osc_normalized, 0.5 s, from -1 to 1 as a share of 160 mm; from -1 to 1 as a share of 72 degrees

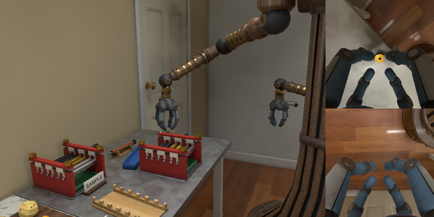R 421 -358 725, 0 -1 -100, 32 95 -1, 31, tips 0 -25 178, 26 0 179, 0 26 178, -26 0 179. L 648 445 810, 0 0 -100, 50 -87 0, 43, tips 0 31 179, 30 0 179, 0 -31 179, -31 0 179. Base. Camera -685 1362 1309, 81 -54 -23, -56 -83 -3

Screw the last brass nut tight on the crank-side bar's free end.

[0.000, 0.000, 0.000, 0.000, 0.000, 0.000, 0.68, 0.000, 0.000, 0.000, 0.000, 0.000, 0.000, 0.000, 0.000, 0.000, 0.000, 0.000, 0.000, -0.004, -0.001, -0.172, 0.001, 0.003, -0.007, 0.56, 0.000, 0.000, 0.000, 0.000, 0.000, 0.000, 0.000, 0.000, 0.000, 0.000, 0.000, 0.000, 0.000, 0.000, 0.000]
